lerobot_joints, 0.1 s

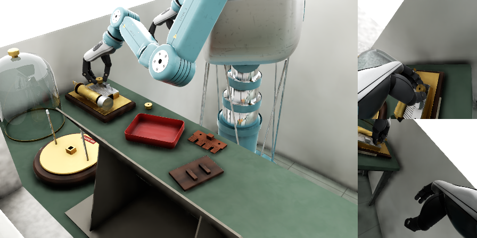R joints -2 13 -43 134 -22 -91 39, 323 -89 95, 0 0 -100, 100 0 0, 55, tips 15 12 124, 21 82 126, 4 82 125. L joints 26 29 -43 111 0 -90 67, 470 197 70, 0 1 -100, -92 -38 0, 16, tips 16 -31 124, 24 -62 125, 6 -62 125. Torso joints 310. Base. Camera -24 1140 617, 19 -80 -57, -98 -22 -1
{"right_j1.pos": -2.2, "right_j2.pos": 12.7, "right_j3.pos": -42.7, "right_j4.pos": 134.2, "right_j5.pos": -22.2, "right_j6.pos": -90.9, "right_j7.pos": 38.9, "right_grip.pos": 57, "right_thumb_x.pos": 15.2, "right_thumb_y.pos": 12.1, "right_thumb_z.pos": 124.2, "right_index_x.pos": 21.1, "right_index_y.pos": 81.8, "right_index_z.pos": 125.6, "right_middle_x.pos": 4.2, "right_middle_y.pos": 82.0, "right_middle_z.pos": 125.4, "left_j1.pos": 26.1, "left_j2.pos": 28.6, "left_j3.pos": -43.5, "left_j4.pos": 110.5, "left_j5.pos": -0.4, "left_j6.pos": -89.6, "left_j7.pos": 67.1, "left_grip.pos": 17, "left_thumb_x.pos": 15.6, "left_thumb_y.pos": -30.8, "left_thumb_z.pos": 124.2, "left_index_x.pos": 24.0, "left_index_y.pos": -62.0, "left_index_z.pos": 125.0, "left_middle_x.pos": 5.8, "left_middle_y.pos": -62.0, "left_middle_z.pos": 125.4, "t1.pos": 310.0, "forward.pos": 0.0, "left.pos": 0.0, "turn_left.pos": 0.0}

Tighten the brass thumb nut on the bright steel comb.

{"right_j1.pos": -2.1, "right_j2.pos": 12.6, "right_j3.pos": -42.7, "right_j4.pos": 134.2, "right_j5.pos": -22.2, "right_j6.pos": -91.0, "right_j7.pos": 38.8, "right_grip.pos": 58, "right_thumb_x.pos": 15.3, "right_thumb_y.pos": 11.4, "right_thumb_z.pos": 124.4, "right_index_x.pos": 21.1, "right_index_y.pos": 82.6, "right_index_z.pos": 125.7, "right_middle_x.pos": 4.2, "right_middle_y.pos": 82.2, "right_middle_z.pos": 125.4, "left_j1.pos": 27.6, "left_j2.pos": 39.6, "left_j3.pos": -45.2, "left_j4.pos": 112.2, "left_j5.pos": 16.0, "left_j6.pos": -70.3, "left_j7.pos": 47.3, "left_grip.pos": 1, "left_thumb_x.pos": 16.6, "left_thumb_y.pos": -49.7, "left_thumb_z.pos": 118.3, "left_index_x.pos": 21.9, "left_index_y.pos": -54.1, "left_index_z.pos": 123.0, "left_middle_x.pos": 5.8, "left_middle_y.pos": -52.0, "left_middle_z.pos": 121.5, "t1.pos": 309.9, "forward.pos": 0.0, "left.pos": 0.0, "turn_left.pos": 0.0}
